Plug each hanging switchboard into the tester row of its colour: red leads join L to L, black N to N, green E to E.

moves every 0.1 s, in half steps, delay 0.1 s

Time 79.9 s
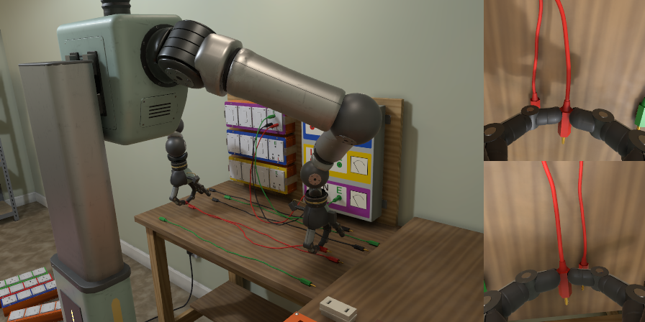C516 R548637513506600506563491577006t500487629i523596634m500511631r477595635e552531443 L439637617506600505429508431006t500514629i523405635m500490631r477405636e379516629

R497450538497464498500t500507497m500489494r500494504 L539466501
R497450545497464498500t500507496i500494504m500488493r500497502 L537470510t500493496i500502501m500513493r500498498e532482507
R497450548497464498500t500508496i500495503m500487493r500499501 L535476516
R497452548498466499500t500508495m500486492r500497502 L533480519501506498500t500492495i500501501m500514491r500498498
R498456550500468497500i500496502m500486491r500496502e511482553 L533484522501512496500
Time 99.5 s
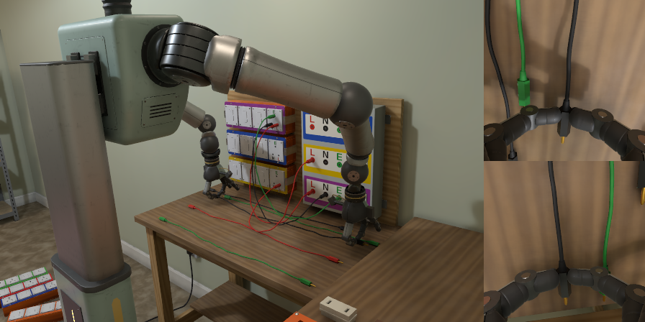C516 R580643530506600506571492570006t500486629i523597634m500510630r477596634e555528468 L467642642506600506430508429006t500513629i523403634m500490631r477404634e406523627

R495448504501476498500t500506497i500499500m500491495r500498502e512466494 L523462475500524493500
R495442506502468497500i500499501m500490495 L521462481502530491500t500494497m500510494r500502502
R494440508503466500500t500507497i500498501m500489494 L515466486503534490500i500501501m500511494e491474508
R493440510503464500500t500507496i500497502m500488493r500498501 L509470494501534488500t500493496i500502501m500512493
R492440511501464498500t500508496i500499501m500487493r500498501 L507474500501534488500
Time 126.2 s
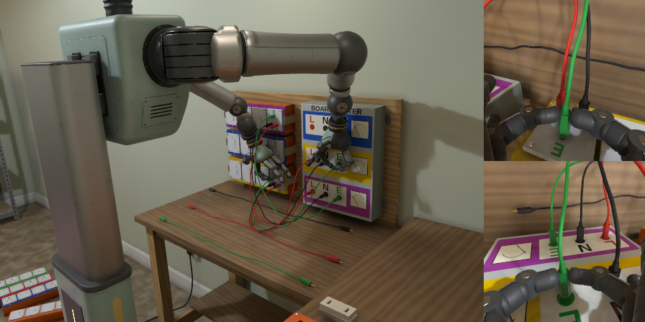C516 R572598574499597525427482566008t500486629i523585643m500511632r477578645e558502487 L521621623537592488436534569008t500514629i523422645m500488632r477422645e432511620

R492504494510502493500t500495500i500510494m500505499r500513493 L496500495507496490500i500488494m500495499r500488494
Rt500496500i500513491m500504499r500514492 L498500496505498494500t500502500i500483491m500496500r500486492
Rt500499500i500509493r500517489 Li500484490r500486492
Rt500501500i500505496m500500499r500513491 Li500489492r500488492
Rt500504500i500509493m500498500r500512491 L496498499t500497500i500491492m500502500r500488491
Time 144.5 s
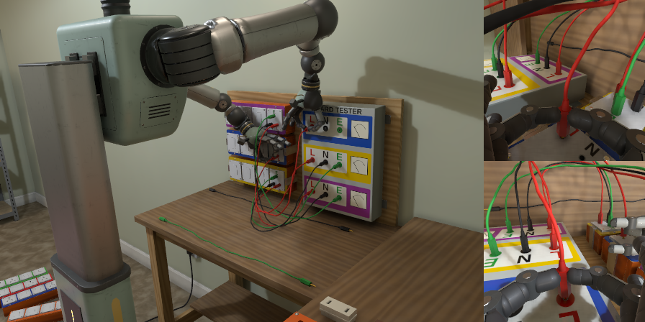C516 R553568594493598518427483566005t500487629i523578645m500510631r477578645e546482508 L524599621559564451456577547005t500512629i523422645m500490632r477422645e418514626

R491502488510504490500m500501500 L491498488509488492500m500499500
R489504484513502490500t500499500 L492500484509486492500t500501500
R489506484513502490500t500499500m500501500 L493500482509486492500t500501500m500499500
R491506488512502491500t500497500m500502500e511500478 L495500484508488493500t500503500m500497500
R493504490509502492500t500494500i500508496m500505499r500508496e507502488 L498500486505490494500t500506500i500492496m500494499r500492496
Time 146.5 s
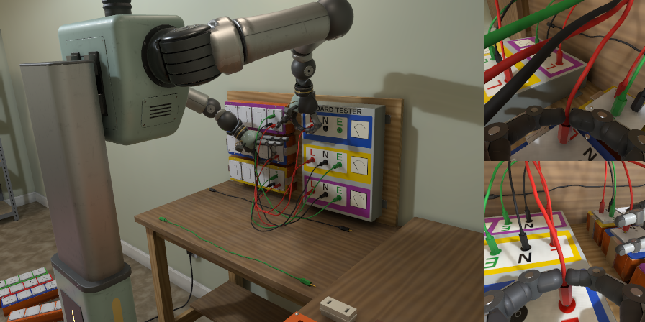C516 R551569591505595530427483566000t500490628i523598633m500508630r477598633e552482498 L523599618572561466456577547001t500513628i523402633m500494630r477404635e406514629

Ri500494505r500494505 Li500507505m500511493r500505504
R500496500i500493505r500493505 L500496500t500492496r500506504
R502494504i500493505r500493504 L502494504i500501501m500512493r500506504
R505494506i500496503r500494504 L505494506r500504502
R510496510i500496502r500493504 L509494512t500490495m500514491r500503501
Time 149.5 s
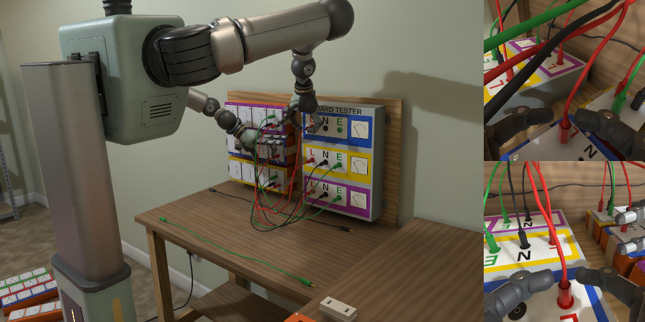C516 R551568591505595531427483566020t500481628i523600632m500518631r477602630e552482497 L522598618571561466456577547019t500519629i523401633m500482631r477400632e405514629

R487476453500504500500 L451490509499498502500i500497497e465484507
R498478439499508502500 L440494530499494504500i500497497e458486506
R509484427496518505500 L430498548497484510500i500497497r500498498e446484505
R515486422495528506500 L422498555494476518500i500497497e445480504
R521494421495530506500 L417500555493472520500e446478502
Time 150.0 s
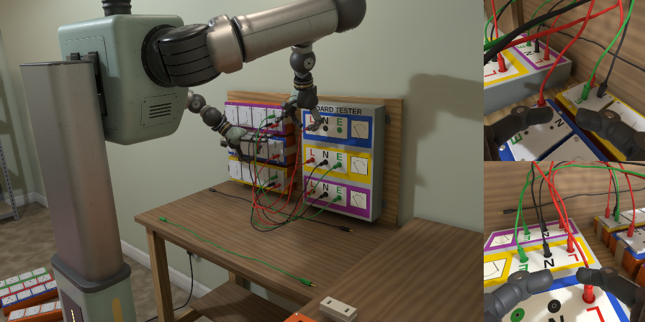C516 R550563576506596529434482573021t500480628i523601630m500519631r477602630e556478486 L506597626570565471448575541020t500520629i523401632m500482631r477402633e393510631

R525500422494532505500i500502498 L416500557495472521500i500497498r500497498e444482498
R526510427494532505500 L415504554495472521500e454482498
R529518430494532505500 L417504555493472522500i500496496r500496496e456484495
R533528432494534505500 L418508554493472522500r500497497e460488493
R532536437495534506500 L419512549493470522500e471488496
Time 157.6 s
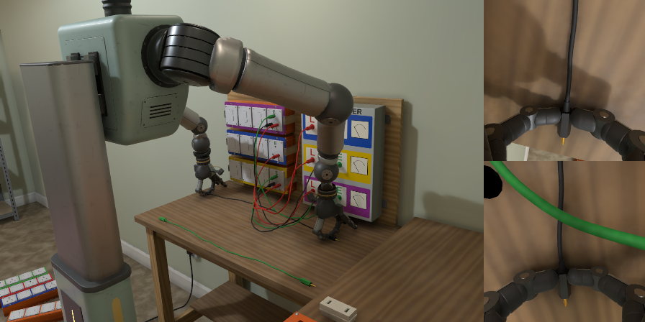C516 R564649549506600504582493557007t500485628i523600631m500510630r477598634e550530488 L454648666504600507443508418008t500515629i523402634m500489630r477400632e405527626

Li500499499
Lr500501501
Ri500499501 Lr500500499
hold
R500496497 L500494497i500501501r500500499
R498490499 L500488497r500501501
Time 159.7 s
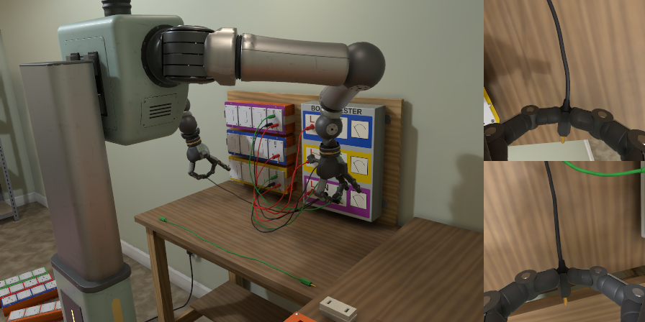C516 R563610536506600505579492561006t500486629i523593637m500510631r477595635e561507466 L456621644525597503410524464006t500513629i523407637m500490631r477407637e378508631

R490450500501466498500t500511494m500482489r500498502 L500476490500524493500i500501500m500518488r500501500
R490450503501464498500 L502476491502522494500
R492452504502464497500t500512493m500481487r500499500 L504476491502522494500t500488493i500502502m500519487
R491454506502466497500t500512492i500499500m500480486r500501499 L506478492502522494500t500488492m500520486r500502501e497488500
R491454508501466498500 L508478493502522494500e502486501
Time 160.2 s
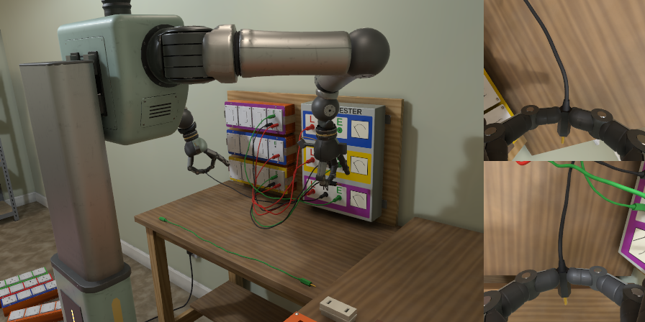C516 R560596538506599509555489583005t500486629i523592638m500510631r477591639e561501462 L457615641531595498406530485005t500513629i523409638m500490631r477409638e373505630

R492454511501464498500t500513491i500498501m500479484r500498501 L512478494502524494500t500487492i500502501m500521485r500503502
R492456514503464500500t500514491i500497502m500478484 L514480495500524493500t500487491i500502501m500522484
R493456517503464500500 L518478496500524493500
R493458517501466498500i500497502m500477482r500497502 L521478495502522494500t500486491i500502501m500523483r500502501
R495460521502464497500t500515490m500476482e499476514 L526480495502522494500
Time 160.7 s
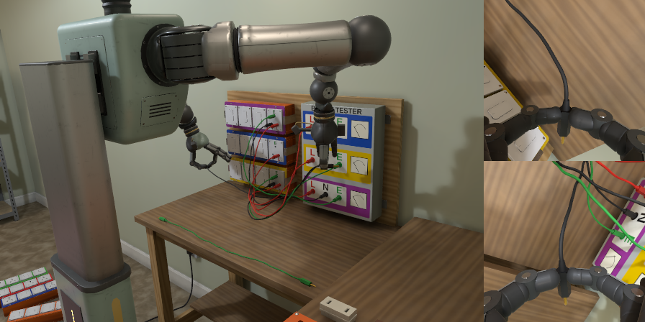C516 R558584542504599513524486596005t500487629i523589640m500510631r477589639e561495462 L461609640536593492407536507005t500513629i523412640m500490631r477411639e373502630

R495462524502464497500e497466520 L529482494502522494500t500485490i500502501m500524482r500502501
R495464524501466498500t500516489i500498501m500475480r500498501e496460522 L530482493502522494500m500525481r500502501
R497466525501466498500e496468522 L536482492502522491500t500484489i500502501m500526480
R497468528503464500500i500498501m500474479r500498501e495478526 L539484491503522492500
R499470532503464500500 L543484489502524494500t500483488i500502501m500527478r500502501
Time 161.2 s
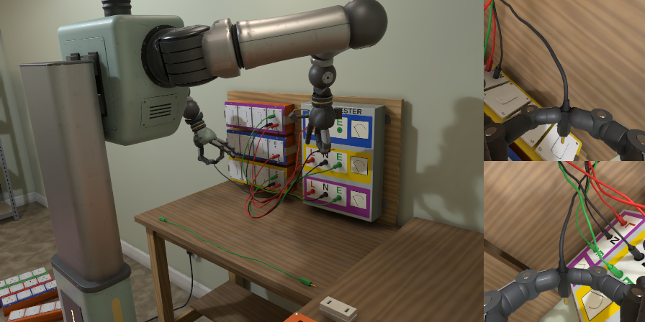C516 R557575548502599515494485599005t500487629i523586641m500510631r477586641e560487466 L468605639539591487412541525005t500513629i523414641m500490631r477414640e377501631

R499474534502464497500t500517488i500498501m500473478r500498501 L548486486502524494500
R501480536502464497500 L553488485502522494500
R501482538504464498500t500518487i500498501m500472476r500498501 L559488481502522494500t500482487i500502501m500528476r500502501e562494504
R500484540504464498500 L561488478500524493500
R502488541501466498500t500519486i500498501m500471475r500498501 L563490475503522492500t500481486i500502501m500529475r500502502
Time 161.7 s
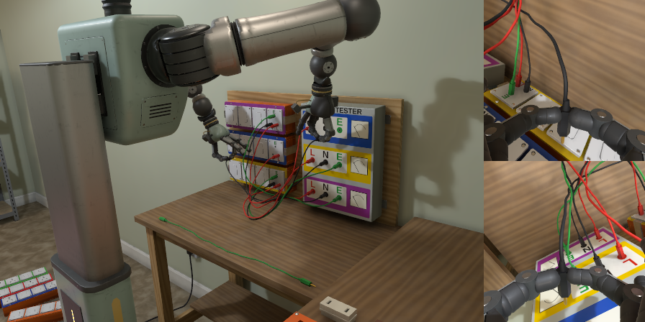C516 R557568559497598518457483589005t500487629i523584642m500510631r477584642e559483474 L483601635541589479424546546005t500513629i523416642m500490631r477416641e390500632

R501492546502466497500 L570490469503522492500
R500498547502466497500t500520485i500498501m500470473r500498501 L575492466502522494500i500502501m500530473r500502501
R500502547502466497500 L577494463502522494500
R502504544503478500500i500498501m500469472r500498501 L573496462501514496500t500480485i500502501m500531472r500502501
R501506536502492501500 L561496465t500479484i500502501m500532472e562502484
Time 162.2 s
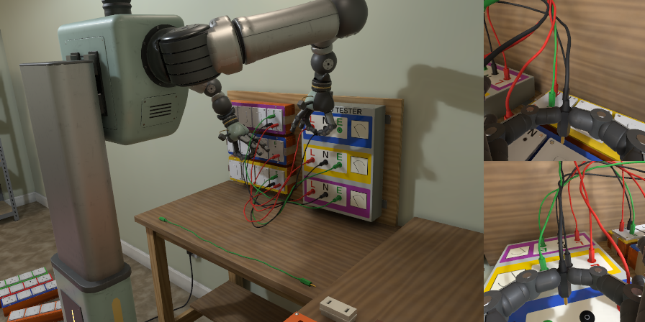C516 R558567572494598518430483569005t500487629i523582643m500510631r477582643e556481487 L503599627541587471439549562005t500513629i523418643m500490631r477419643e408501630

R499504524500498500500t500521484i500498501m500468470r500498501 L543496472501502498500m500533471r500502501
R497502515 L529496481t500478483i500502501m500533470
R498500506501500498500t500522483i500498501m500467469r500498501 L512498491t500477482i500502501m500534469r500502501
L501498496
hold
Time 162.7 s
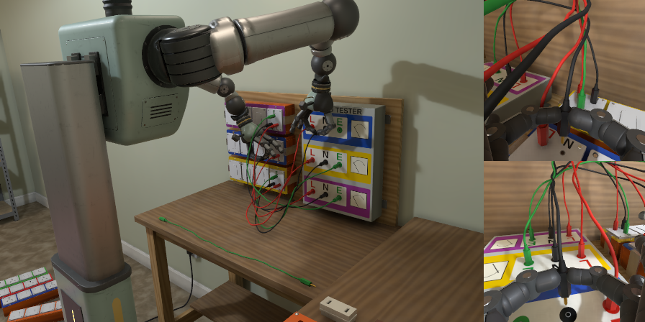C516 R558569579493598518427482566005t500487629i523580644m500510631r477580644e554482494 L515599621541586470441550564005t500512629i523420644m500490632r477421644e418501628

Li500502501m500535467r500501500
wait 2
Ri500498501m500467468r500499501
hold
R498496499 L498498499
R499496502 L500496503
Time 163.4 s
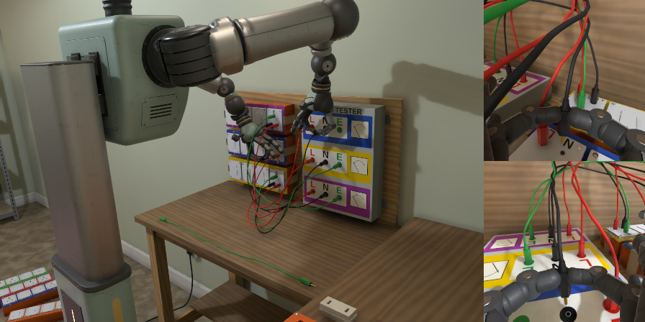C516 R558569579493598518427482566005t500487629i523578645m500510631r477579645e554482493 L514599621541586470441550563004t500512629i523422645m500490632r477422645e418501628

R499496504 L502496504499500502500
R502498504 L502498504
R503498502 L504498505
R503498502497500500500 L502498504
R504498505 L503498502
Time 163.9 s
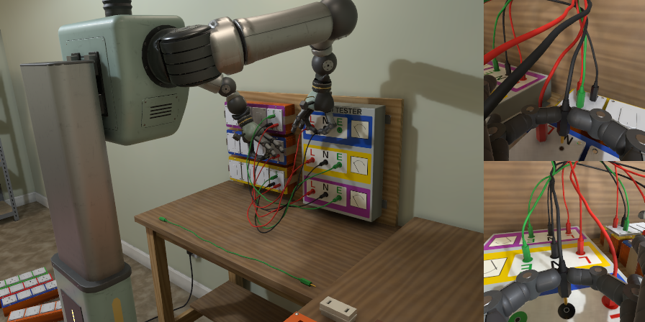C516 R559568581493598518427482567005t500487629i523578645m500510631r477578645e553482495 L516599623540586470441550563004t500512629i523422645m500490632r477422645e419501627

R504498505500500500500 L504498505500500500500
R505498504 L505498506
R505498504 L506498505
R504498505 L506498505
R505498506 L506498505
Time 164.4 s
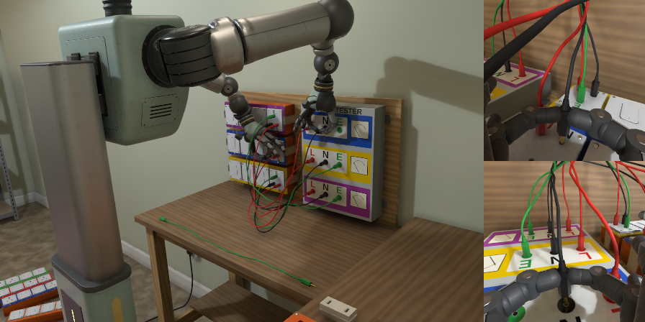C516 R561568582492598518428483567005t500487629i523578645m500510631r477578645e552482498 L517599625540586470441550563004t500512629i523422645m500490632r477422645e421502626

R505498506 L505498506
R507498508 L507498508
R508498506 L507498508
hold
L504498505
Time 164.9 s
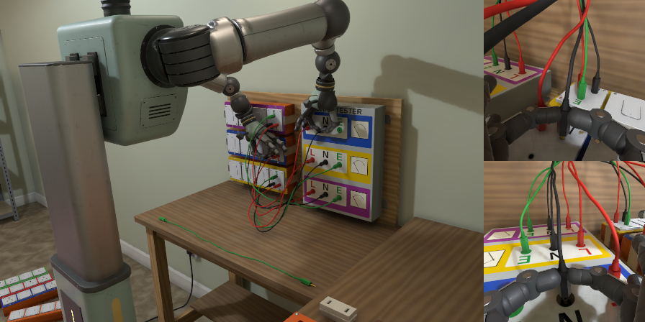C516 R562568584492598518427483567005t500487629i523578645m500510631r477578645e551482500 L519599626540586470441550563004t500512629i523422645m500490632r477422645e423502625

L502498504500500500500
hold
hold
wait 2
R500500500t500514490m500477483 L500498500t500485490m500525483
R497500498501500498500t500503499m500495498 L498498499t500497499m500505498
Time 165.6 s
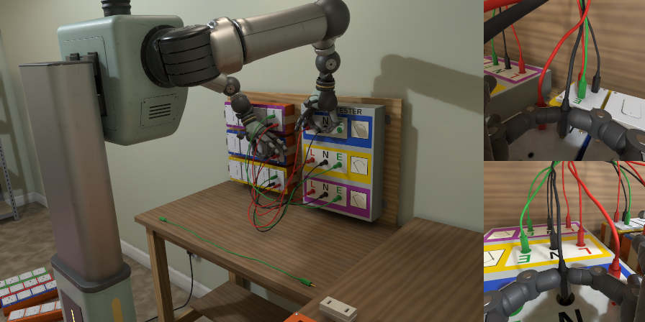C516 R563568584493598518427483567005t500487629i523578645m500510631r477578645e551482500 L519599626540586469441550563004t500512629i523422645m500490632r477422645e424502625

R493500492506502495500t500499500m500500501e509496482 L494500495505496494500t500501500m500501500
R491500488512502491500m500501500 L490500490510492490500m500499500
R488504486514502488500t500499500 L488502486511490488500t500501500
R488506489511502488500t500498500m500501500 L491504486511490488500t500502500m500499500
R490506490510502490500t500495500m500504500 L494504488510492490500t500505500m500496500
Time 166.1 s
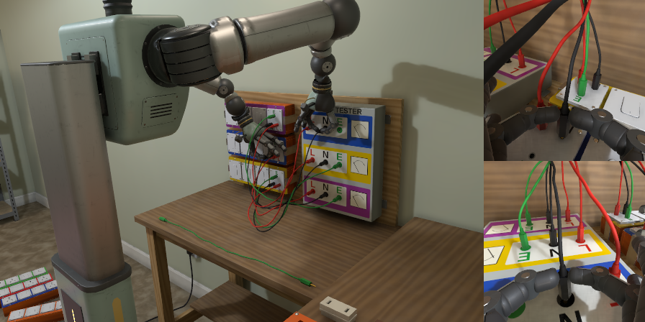C516 R562568583500597526427483566008t500486630i523578645m500512632r477578645e554482493 L518599625548585478441550563008t500513630i523422645m500488633r477422645e417503628

R495504494510502493500t500494499i500511494m500506499r500511494 L497502490507494490500t500507499i500489494m500494498r500489495
R497502498t500497499i500514492m500504499r500517490 Lt500504499i500483491m500496498r500483491
R498500496501502498500t500500499i500514492r500517489 L500498497501498498500t500501500r500486492
Ri500513491r500514490 Lt500499500i500487491m500500499r500488492
Rt500503500i500513490m500498500r500511491 Lt500497500i500490492m500502500r500489491
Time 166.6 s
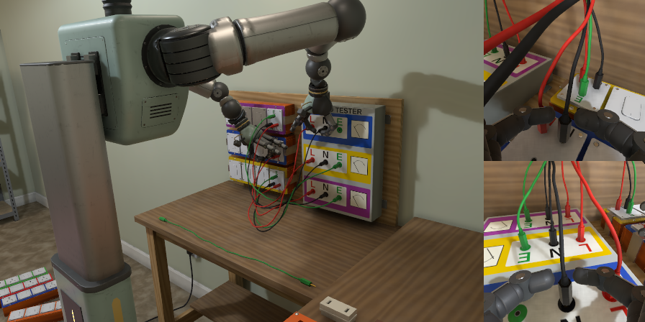C516 R561569582505595530428483567017t500481629i523591638m500516631r477594636e556483488 L518600624553583484440550563017t500518629i523406637m500484631r477407637e412504629

Rt500506501m500495500r500507494 Lt500494500i500492493m500505500
Rt500505501m500495500 Lt500495500
R498498499t500504500m500495499 Lt500496500m500505500
Rt500504500m500495500 Lt500497500m500505500
Rt500504500m500495500 Lt500497500m500505500
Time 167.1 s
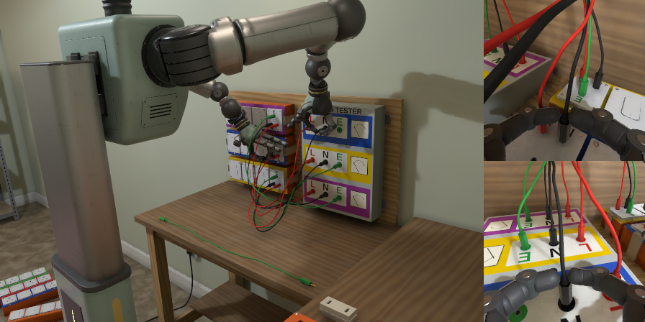C516 R561569582505595530428483567006t500487629i523602629m500511631r477600632e556483488 L517600624553583484440550563006t500513629i523398629m500489631r477397629e412504629

Rm500498500 Lt500496500m500505500
Rt500503497i500499501m500493496r500502498 Lt500499499m500503498
Rt500507495i500497503m500487492r500499501 Lt500494496i500504503m500510494r500505504
Rt500511492i500494505m500481487r500496504 Lt500490493i500506505m500517489r500506505
Ri500494505r500493505 Lt500489493i500506505m500518488r500506505
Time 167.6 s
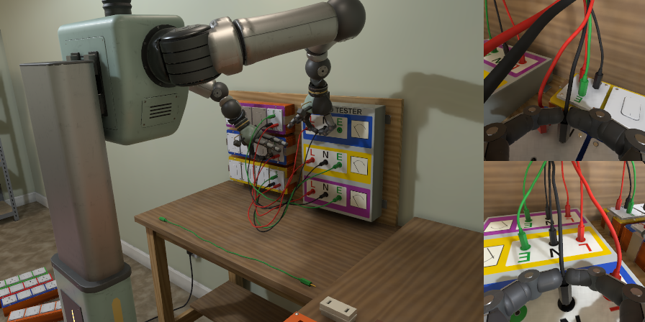C516 R561569582505595530428483567001t500489629i523601631m500508630r477599633e556483488 L517600624553583484440550563001t500511629i523399630m500492631r477399631e412504629

Rt500507496i500494505m500488493r500493506 Lt500491494i500506505m500515490r500506505
Rt500505497i500494505m500491495r500493505 Lt500494497i500506505m500509495r500506505
R500496500i500493505r500493504 L502496501t500495497i500507505r500507505
R502494504i500493504r500493504 L503494502i500507504r500507504
R505494506i500493504r500495503 L505494506t500497498i500507504m500505497r500505503
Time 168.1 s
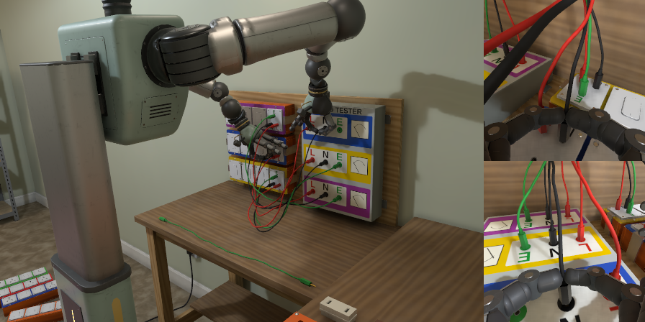C516 R561569582505595530428483567001t500489629i523591638m500507630r477588640e556483488 L518600624553583484440550563000t500511629i523409638m500493631r477409638e412504629

R508494509t500507496i500493504m500489493r500494503 L509494512m500506497
R512496511t500508495i500493504m500487492 L512494514t500496498i500501501m500507496r500501501
R514496515t500509494i500493504m500485490 L515494516t500495498i500499499r500500499
R514498515t500510494i500494503m500483489r500496502 L517494520t500495497i500498499m500508495r500499499
R517496517t500511493m500482487 L521492523t500494497i500498499m500509495
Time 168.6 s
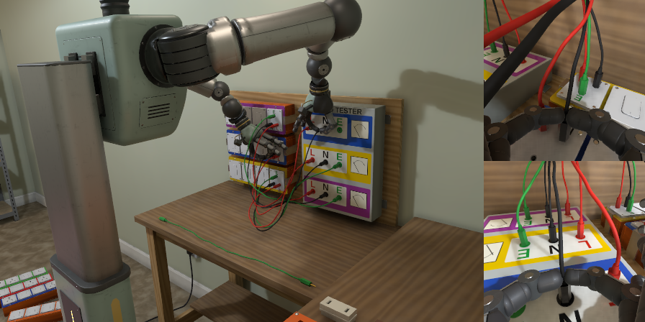C516 R562568583505595530428483567000t500489628i523581644m500507630r477581644e555483490 L518599624552584483440550563000t500511629i523413640m500493631r477413640e413504629

R520494520t500512493m500481487r500497501 L524490525m500510494
R522494521503500500500 L522494524m500511494
Ri500499500 L521496523t500493496m500511493
L519496521i500501501m500512493r500501501
R512496514 L513496512
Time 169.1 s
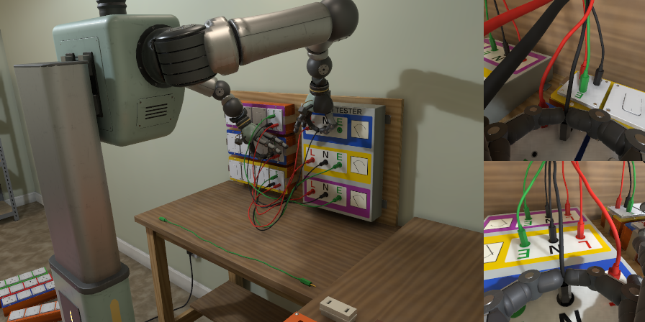C516 R562568583505595530427483567000t500489628i523578645m500507630r477577645e555483492 L518599625552584483440550563000t500511628i523411639m500493630r477411639e415505628

R504498505 L505498504t500492496i500503501m500514492r500503502
R498500499 L500500497
R494500495 L495500494t500491495i500502501m500515491r500503502
L495500494t500490494i500502501m500516490r500503502
hold
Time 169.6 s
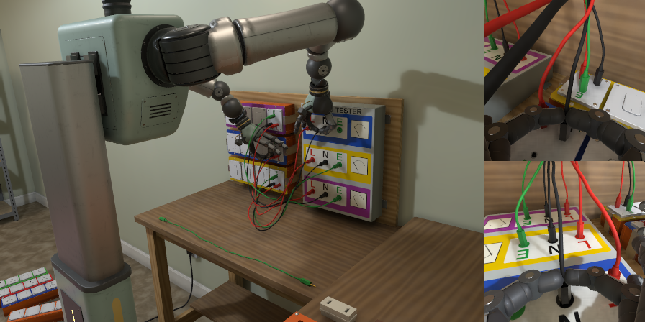C516 R562569583505595531428483567000t500490628i523578645m500507630r477578645e556483489 L518599625553583484440550563000t500511628i523414641m500493630r477414641e413505629

Rt500507495i500507497m500487491r500507497 Lt500494496i500497499m500510493r500497498
Rt500499499i500517491m500499497r500514492 Lt500502499i500489493m500499498r500489493
Rt500493501i500519489m500508500r500519489 Lt500507500i500487491m500492500r500487491
R498498496t500493501i500515490m500509501 L496498495t500507501i500488491m500491501r500488491
Rt500493501i500510492m500509501r500512491 L498498496t500507501i500491493m500491501r500491492
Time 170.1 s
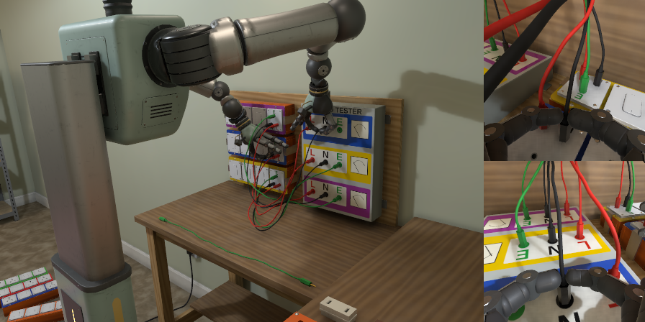C516 R561569583505595531428482567006t500486628i523594636m500511629r477593637e556483489 L518599624553583484440550563006t500514628i523405635m500490630r477405636e412504629

Rt500496501i500507494m500504501r500507494 Lt500503501i500494495m500496501
R498498499t500500501m500500501 Lt500500501m500499500r500496497
R495498496t500498500m500502500 L495496496t500502500m500498500
R492494491t500498500 L489494492e502490501
R484486481 L480488487e488488503
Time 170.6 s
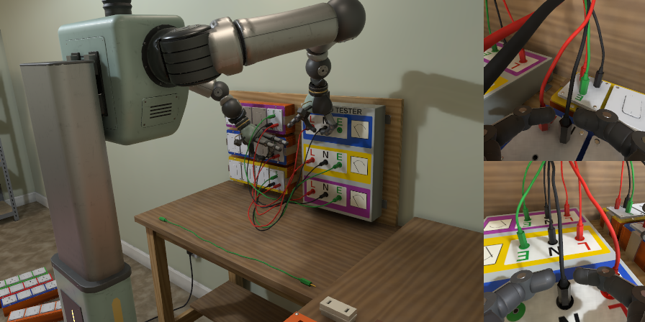C516 R561569583505595531428482567017t500482629i523602629m500517631r477602630e556483488 L518599624553583484440550563017t500518629i523397629m500483631r477397629e412504629

R479480472 L469482485t500502500
R482478454500502500500 L456486500500498500500
R488480439499506502500e509488454 L442492522499494502500
R490488423498516503500e510492443 L425496534496484505500
R488498412498528506500e509500437 L413498537496474509500
